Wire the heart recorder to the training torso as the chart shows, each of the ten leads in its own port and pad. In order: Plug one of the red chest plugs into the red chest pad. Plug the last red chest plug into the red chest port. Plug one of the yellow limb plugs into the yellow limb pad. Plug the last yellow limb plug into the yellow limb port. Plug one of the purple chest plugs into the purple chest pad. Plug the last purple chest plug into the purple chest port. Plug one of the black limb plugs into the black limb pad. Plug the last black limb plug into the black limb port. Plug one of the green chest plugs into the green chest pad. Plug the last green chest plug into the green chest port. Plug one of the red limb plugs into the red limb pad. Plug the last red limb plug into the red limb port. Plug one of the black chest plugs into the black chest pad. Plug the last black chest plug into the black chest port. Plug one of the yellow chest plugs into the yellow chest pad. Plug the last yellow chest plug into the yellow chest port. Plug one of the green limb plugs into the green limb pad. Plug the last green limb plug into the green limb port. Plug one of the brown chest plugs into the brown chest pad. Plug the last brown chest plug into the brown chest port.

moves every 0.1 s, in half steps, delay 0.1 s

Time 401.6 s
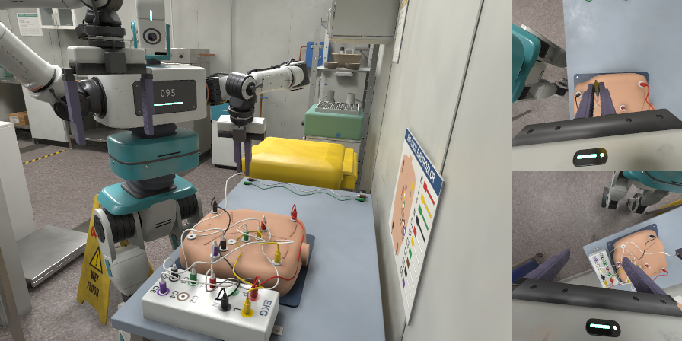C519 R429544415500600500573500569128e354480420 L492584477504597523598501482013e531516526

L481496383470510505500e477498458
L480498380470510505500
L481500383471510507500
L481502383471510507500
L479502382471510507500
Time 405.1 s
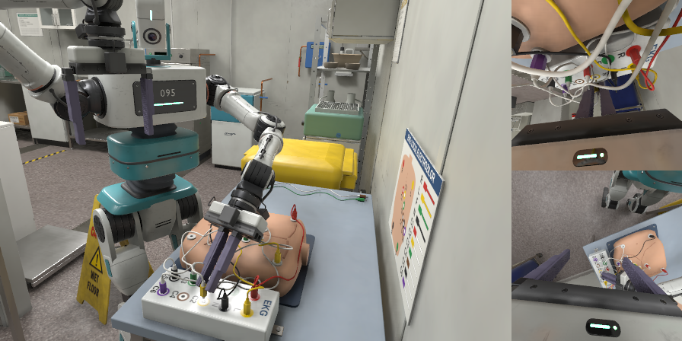C519 R429544415500600500573500569128e354480420 L477614386463571439585500448013e511557501

L504518502501500498500
L504520505504500497500
L505524507
L507530508505500498500
L508536511506502497500
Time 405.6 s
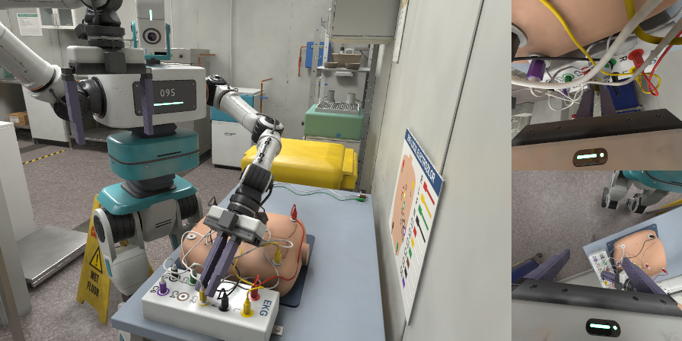C519 R429544415500600500573500569128e354480420 L477616385464571440586500448013e510558500

L509542514507502495500
L509542514
L509536512
L505518507505500498500
L503504504500498500500
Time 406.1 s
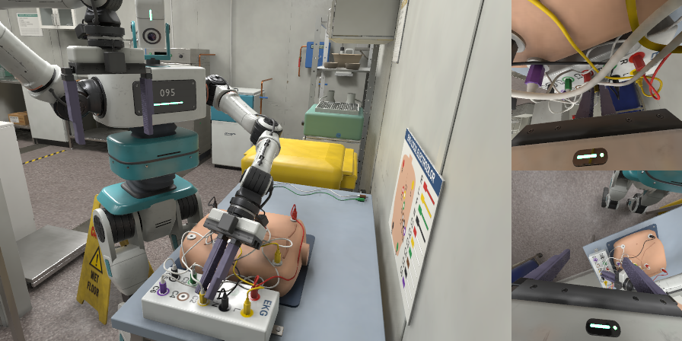C519 R428544415500600500573500569128e354480420 L477618385463571440585500448013e509559500

L503500504
L503500504499500502500
hold
hold
L503500504498500499511
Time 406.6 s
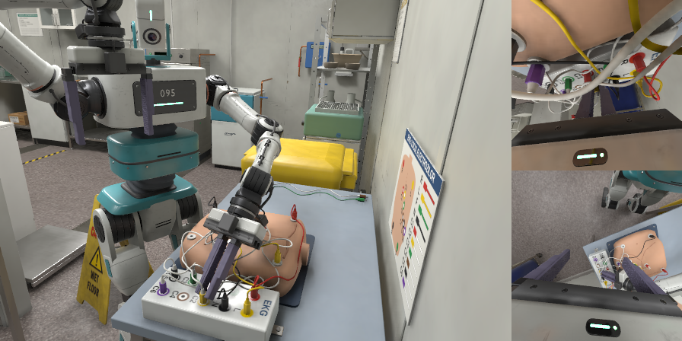C519 R429544415500600500573500569128e354480420 L477618385463571440586500448013e509559500

hold
hold
hold
hold
hold
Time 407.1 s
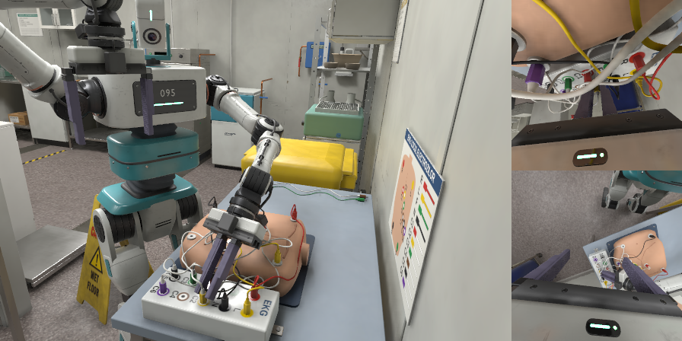C519 R429544415500600500573500569128e354480420 L477618385464571440586500449024e509559500

L503498504
L509478516
L518452530e543470525
L524424536503502499500
L526410541505504498500
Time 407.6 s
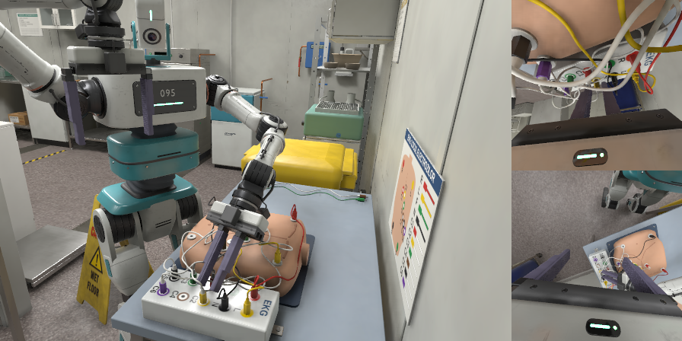C519 R429544415500600500573500569128e354480420 L479613389464571439586500449024e514556504

L536426556506508497500
L551452575507510495500
L559470584510510494500e546472559
L564482589513512493500e539472558
L564488591514514491500e533478556
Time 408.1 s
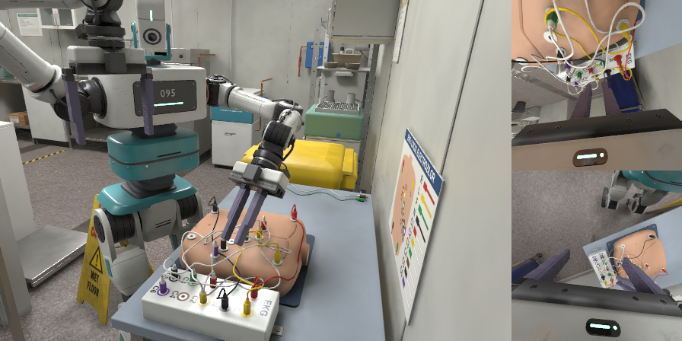C519 R429544415500600500573500569128e354480420 L491596406464576446583499444024e527546517

L564492591515514490500e528480554
L566494592516514488500e524480549
L566494592517516486500e520476547
L566496592517518486500e517476545
L568498593517518484500
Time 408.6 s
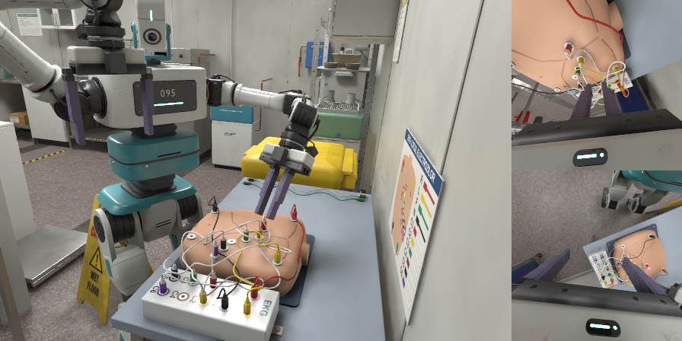C519 R429544415500600500573500569128e354480420 L509593431467586461575499434024e535540532

L567498595518518483500
L568498593519520481500
L568498593519520481500
L567500595519520478500e507476542
L570500594518522475500e504474543
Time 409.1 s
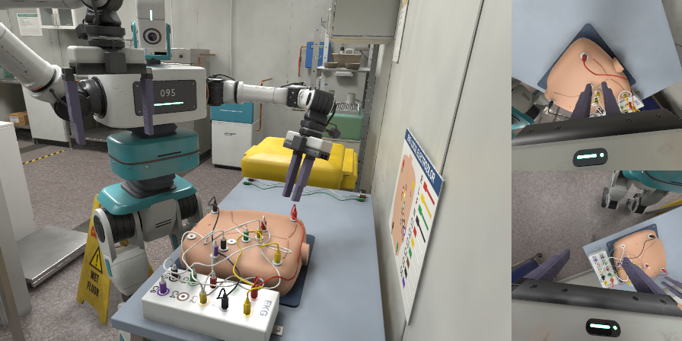C519 R429544415500600500573500569128e354480420 L528593457477595481562500421024e538535544

L570500594518522475500e503482545
L568502593516522475500e501486548
L565500590514522474500
L564502589515522472500
L565504587513522471500
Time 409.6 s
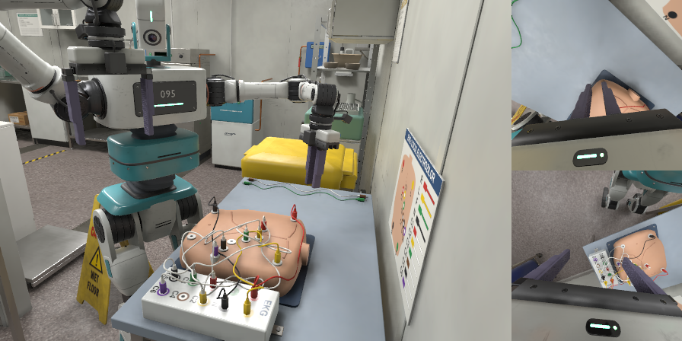C519 R429544415500600500573500569128e354481420 L546593483498600499544500410024e539530559

L563508586511522472500
L559508584511522472500
L558510581509522471500
L558512579509522471500e479504573
L556514578506520472500e473504576
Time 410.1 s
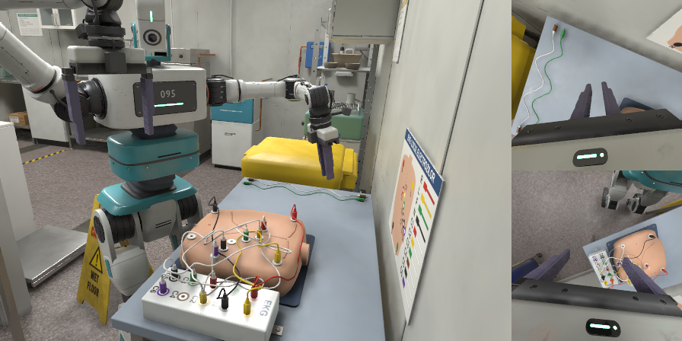C519 R429544415500600500573500569128e354481420 L562594505524597506526500403024e536531577

L555514575504520471500
L553518574503522470500
L554522572503522470500
L553528571500522470500
L550532568500522470500
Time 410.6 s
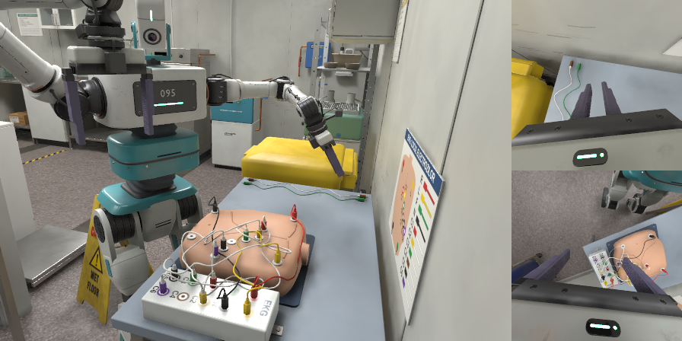C519 R429544415500600500573500569128e354480420 L579599528554584502503500400024e525534599

L547536564498522470500
L543544559496522469500
L538554552495520470500
L530562541495520472500
L517560523495516479500
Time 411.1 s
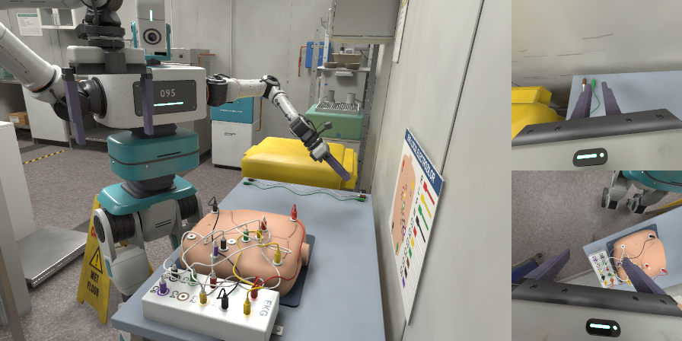C519 R429544415500600500573500569128e354480420 L591611545574566487483500402024e511534615

L506550510497510489500
L504526502498504495500
L502508501
hold
hold
